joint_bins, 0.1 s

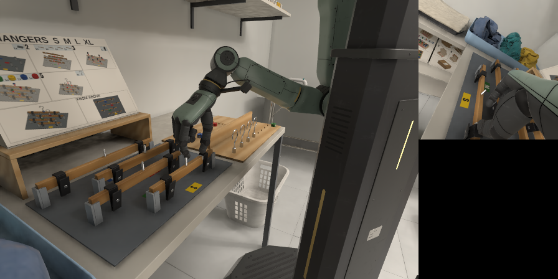R joints -67 -14 128 22 -86 -36, 130 352 88, 1 -2 -100, -29 96 -2, 18, tips 20 30 148, 20 83 150, 8 52 89, -13 48 80. Torso joints 683. Base. Camera -430 551 346, 86 -37 -36, -39 -92 2

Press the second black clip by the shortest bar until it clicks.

128 129 134 128 122 131 42 128 128 128 128 128 128 128 128 128 128 128 128 128 128 128 128
